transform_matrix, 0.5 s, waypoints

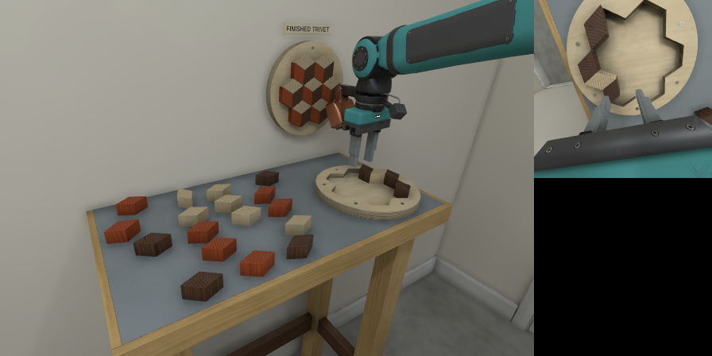R 536 32 66, 0 0 -100, -30 95 0, 45. Camera -51 461 342, 85 -28 -44, -30 -95 2
matrix: -0.953 -0.303 -0.003 0.536 -0.303 0.953 -0.001 0.032 0.003 0.000 -1.000 0.066; gripper: 0.045

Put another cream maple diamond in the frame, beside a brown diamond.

matrix: -0.678 -0.735 -0.003 0.506 -0.735 0.678 0.001 0.231 0.001 0.003 -1.000 0.069
